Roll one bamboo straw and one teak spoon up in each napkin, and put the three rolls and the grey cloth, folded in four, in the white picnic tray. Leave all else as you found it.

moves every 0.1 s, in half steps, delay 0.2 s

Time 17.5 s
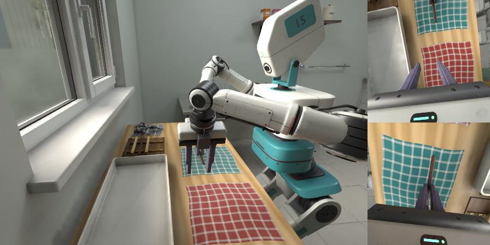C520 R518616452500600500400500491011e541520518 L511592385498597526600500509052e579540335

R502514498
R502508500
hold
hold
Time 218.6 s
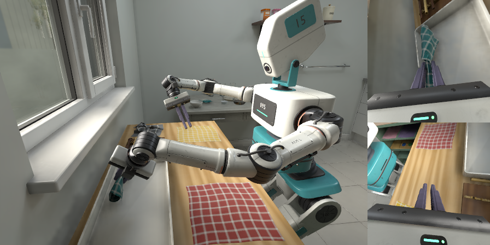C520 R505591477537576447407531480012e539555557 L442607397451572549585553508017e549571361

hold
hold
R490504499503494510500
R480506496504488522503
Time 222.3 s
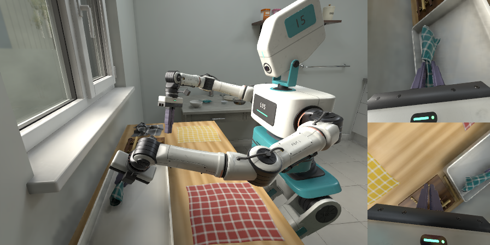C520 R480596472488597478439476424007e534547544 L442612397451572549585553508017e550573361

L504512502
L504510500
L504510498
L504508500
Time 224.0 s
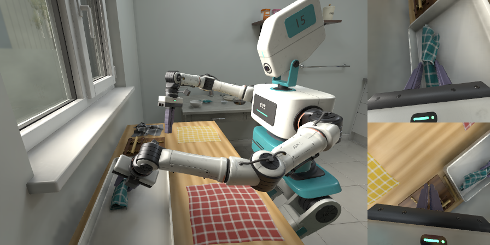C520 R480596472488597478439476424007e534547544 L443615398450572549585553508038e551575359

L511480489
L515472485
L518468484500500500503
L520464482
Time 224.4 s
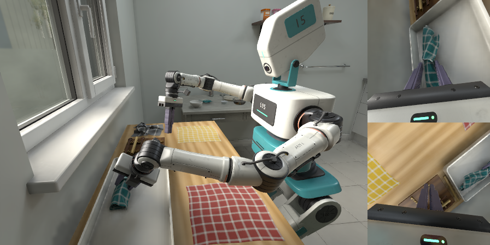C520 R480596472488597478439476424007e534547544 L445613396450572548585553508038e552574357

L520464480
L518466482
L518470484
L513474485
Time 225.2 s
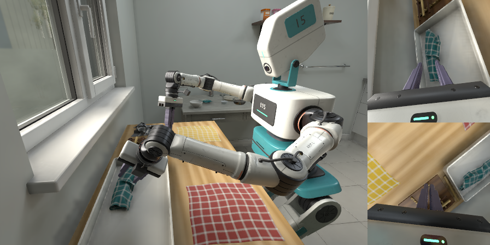C520 R480596472488597478439476424007e534547544 L452600389450572548584553508041e558570349

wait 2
R496502496500494500500 L514498499498498496505
R493502491502488502500 L528496497495496491510
R493502489502484504500 L539494494493496489500
R489504489502482504500 L547492496493496489516
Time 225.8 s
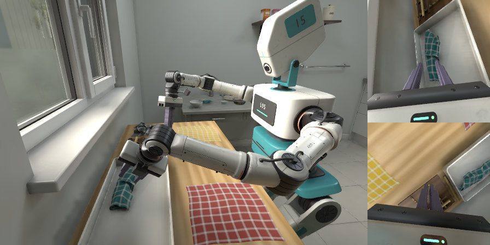C520 R480596472488597478440476424007e534547543 L452600389451572548585553508041e558570348

R487504487501478506500 L551490497491494487500
R487504485503476506500 L555490495491494485506
R487504485503478506500 L559490495492496483500
R485506485503478506500 L558492497490496483507
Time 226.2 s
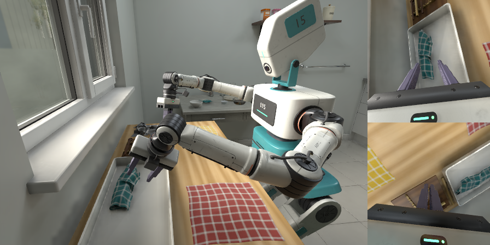C520 R477597469489597478453475415007e533547540 L463598388456579541589545509057e563567344

R486506483502478504500 L558496501490496483500
R486506483502480504500 L560498502490496483508
R486508481501480506500 L564502504490498483500e517482490
R484512478503482506504 L570504506490498483510
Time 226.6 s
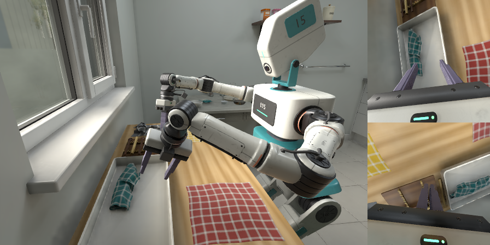C520 R474598466489597478469476408007e532548535 L476596388464587533593535509070e566564340

R482516476503482506504 L576510507490496481500
R480520474501480508503 L580518507490498481510
R480522474501480508503 L584522508488498481500
R480524472503482508497 L588524508486498479509
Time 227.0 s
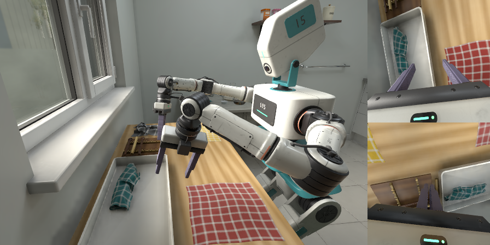C520 R471600461488597478484477404007e530549528 L491597389475593525597523510088e570561338

R481524470503482510500 L586526508488498481500
R482524472501484510500 L581530510490500481508
R484522474501486508500 L574530507490500483500
R484520478501486506500 L566530506489500487505
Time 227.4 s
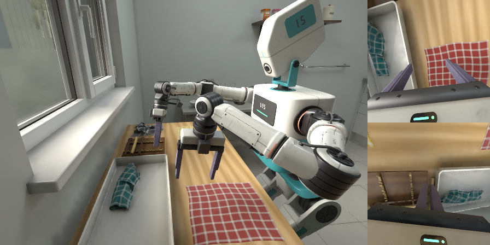C520 R466606455485596478500478402009e530552522 L510602391488598515599511510107e573561335

R488516483501488506497 L554528505491500489500
R491510487501492506500 L542526504491500491503
R495506491 L532526505492500495500
L524528504494500497500
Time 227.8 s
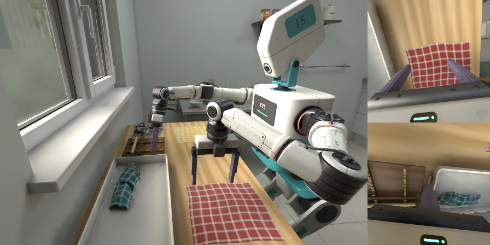C520 R463610450483596477512479403000e529554516 L525609392498600507600502510120e575562334

L518528502496500500500
L514528501496500500503
L514524501
L510518501498500500500
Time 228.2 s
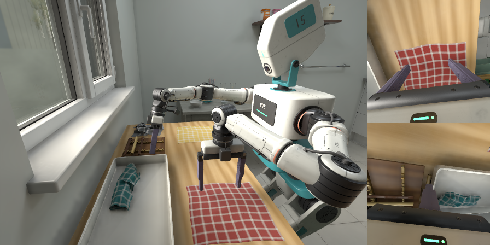C520 R462611449482596477514480403000e529555515 L530615392499600502600500510123e576564333

L504510500498500500500
hold
L500500500
hold
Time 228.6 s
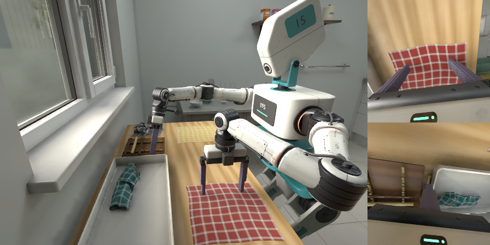C520 R463611449481596477514480403000e529555516 L533619393500600500600500510126e577565333

hold
R500504500504500500500
R500510500506502501500
R500514500508502501500
R500518500510502501500
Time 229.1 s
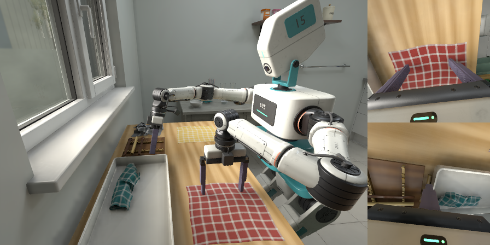C520 R463611449481596478513481403000e529555515 L533619393500600500600500510126e576565333

R500518500512502501500
R500516500512502501500
R500514500510502501500
R500510500506502501500
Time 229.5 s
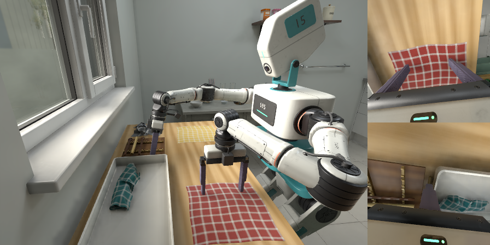C520 R463615449481597487512489401000e530555510 L533619393500600500600500510126e576565333

R500506500
hold
hold
hold
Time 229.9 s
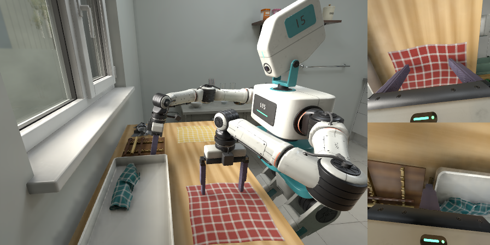C520 R463617449480598491511493401000e530556507 L533619393500600500600500510126e576565333

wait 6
R500502500
hold
R502500500502500500500
R506500501
R510500499
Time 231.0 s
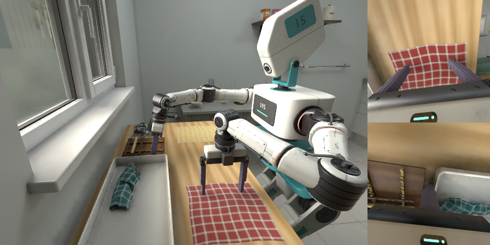C520 R463617449480598491511493401000e530556507 L533619393500600500600500510126e576565333

R514502501
R520502502
R524504502502500500500
R526504502
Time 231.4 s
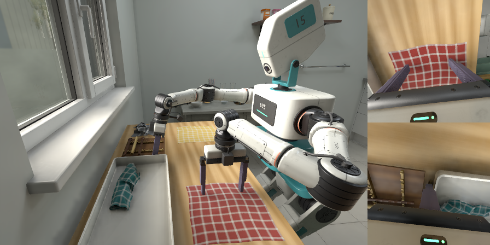C520 R465617449480598491511494401000e530555509 L533619393500600500600500510126e576565333

R528504503
R528504505502500500500
R528504503
R524504500502502498500
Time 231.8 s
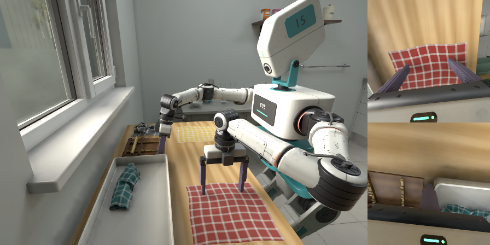C520 R471618450479598493511495401000e529555515 L533619393500600500600500510126e576565333

R520504502
R516504501
R512504501
R508504499
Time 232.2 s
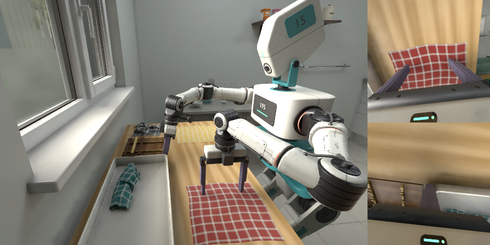C520 R476619450480598494510496401000e529554518 L533619393500600500600500510126e576565333

R504502500502500500500
hold
hold
hold
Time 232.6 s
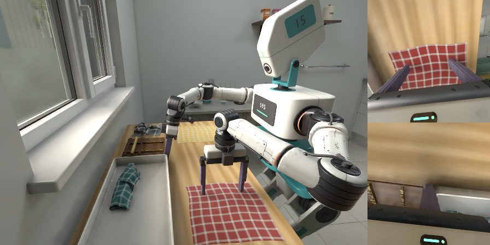C520 R478620450479598495510497401000e529555519 L533619393500600500600500510126e576565333

R496494500498498500500
R494486499
R490484499498500500500
R488488499498500500500
R478494498498500500500
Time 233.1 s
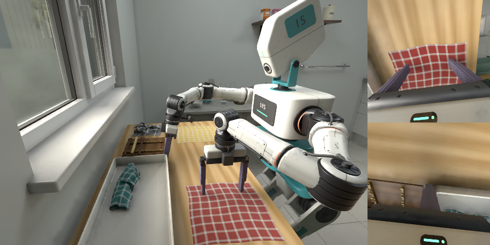C520 R477618450480598494511496401000e529554519 L533619393500600500600500510126e576565333

R468498499498500500500
R458502496498500500500
R454500496498498500500
R458500496
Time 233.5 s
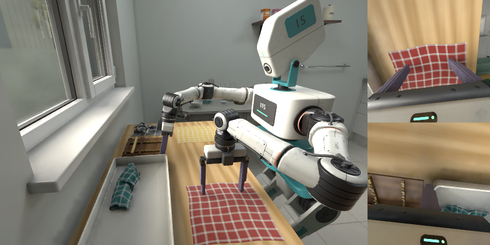C520 R473617450480598493511495401000e529554516 L533619393500600500600500510126e576565333

R466500497
R482500498
hold
hold
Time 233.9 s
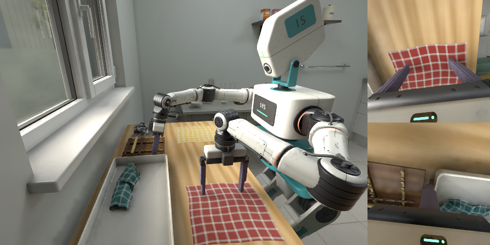C520 R463617449481598491512493401000e530555507 L533619393500600500600500510126e576565333

hold
R498504500
R498506500
R500506500
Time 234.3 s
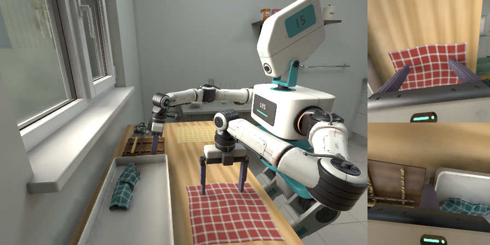C520 R463617449480598491511494401000e530555507 L533619393500600500600500510126e576565333

R500504500
hold
R500502500
R500502500
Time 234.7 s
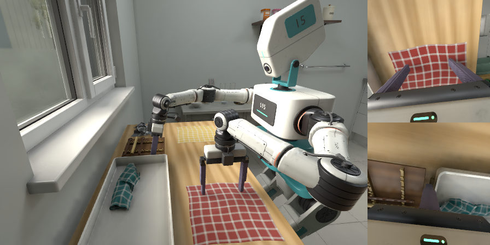C520 R462618449480598491511494401000e530556507 L533619393500600500600500510126e576565333

R500504500
hold
hold
R508504501
R514504501
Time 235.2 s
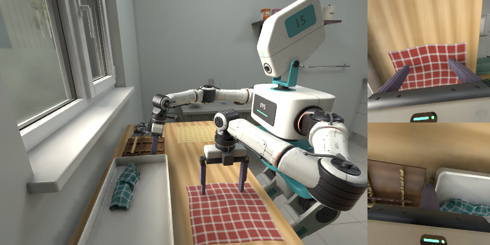C520 R462618449480598491511493401000e530556507 L533619393500600500600500510126e576565333

R520504502
R522504502502502498500
R526504502
R528504503504500500500
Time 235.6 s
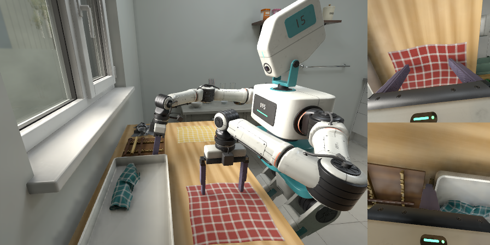C520 R465618449480598491511493401000e530556510 L533619393500600500600500510126e576565333

R528504503
R528504503502500498500
R530504503502500498500
R528504503504500498500
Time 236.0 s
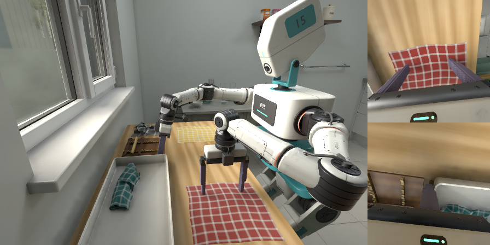C520 R471618450479598493511496401000e529555514 L533619393500600500600500510126e576565333

R526504502
R522504502
R518504502
R514506501502502498500
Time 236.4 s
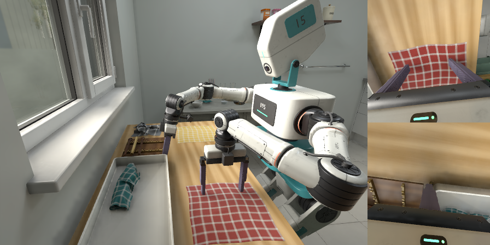C520 R477618450479598495511497401000e529554517 L533619393500600500600500510126e576565333

hold
R506506499
hold
hold
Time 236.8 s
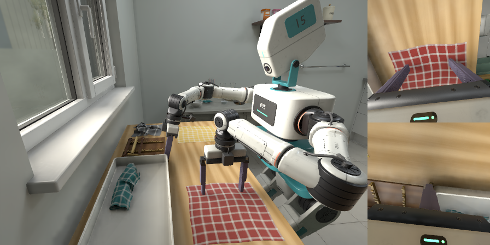C520 R478618450479598496509498400000e529553518 L533619393500600500600500510126e576565333

R510504501
R518504502
R522504502
R524504502502500496500
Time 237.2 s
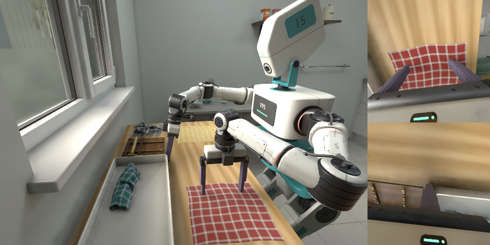C520 R480618451479598496510498400000e529553519 L533619393500600500600500510126e576565333

R528504503
R530504501500500496500
R530502503
R530502503502500496500
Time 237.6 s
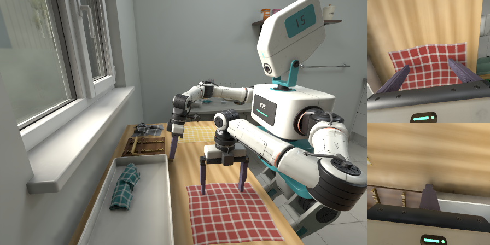C520 R485618451481598497510499400000e529553521 L533619393500600500600500510126e576565333

R530502503502500496500
R528500503
R524500502500500498500
R520498502
